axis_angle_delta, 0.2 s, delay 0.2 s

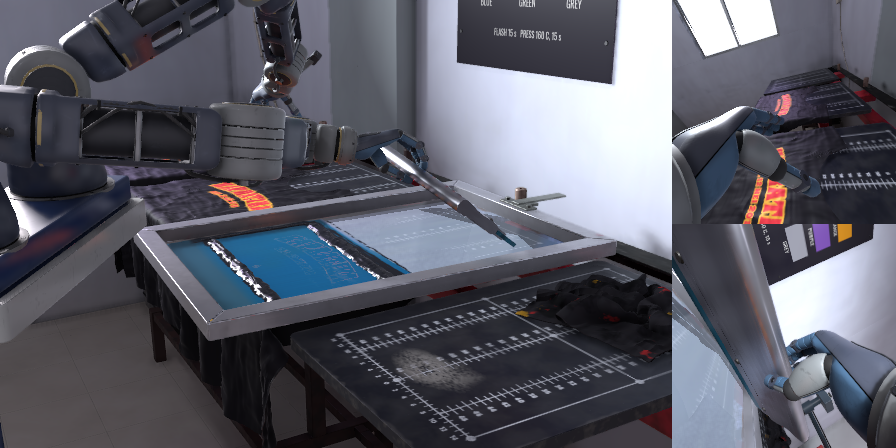R 727 390 1045, 70 1 -71, 67 34 66, 17, tips 14 24 104, 18 53 105, 5 54 104, -10 53 102. L 420 756 1090, 18 59 -79, 85 -49 -17, 81, tips 12 11 103, 18 -89 104, 3 -90 106, -11 -90 102. Camera 780 -988 1379, -13 95 -30, 99 13 -3

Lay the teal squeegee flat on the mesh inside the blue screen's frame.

right position: -0.6 5.3 -3.7; rotation: 0.62 -0.73 0.30 0.5; gripper: 0.2; thumb: 0.2 3.5 -1.9; index: -0.2 -2.1 -0.9; middle: 0.0 -1.0 -0.4; ring: 0.0 -0.5 -0.2
left position: 0.0 0.0 0.0; thumb: 0.0 0.0 0.0; index: 0.0 0.0 0.0; middle: 0.0 0.0 0.0; ring: 0.1 0.0 0.0
